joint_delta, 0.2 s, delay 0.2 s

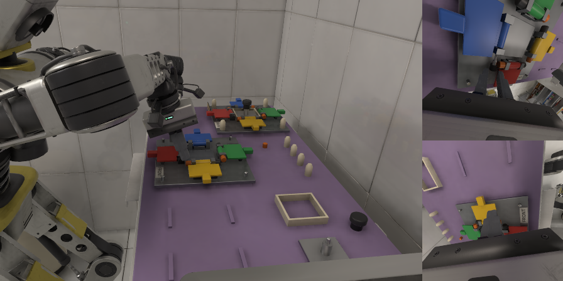R joints 115 31 -104 118 91 -79 -4, 411 -78 101, 30 -1 -95, -95 0 -30, 0. L joints 66 49 -60 117 -86 82 64, 389 102 57, 0 -47 -88, 0 -88 47, 20. Torso joints 331. Base. Camera 378 -732 461, 13 89 -44, 99 -13 3

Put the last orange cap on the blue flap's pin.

R485310531413514493604500 L541473508419431494362516 B500500500
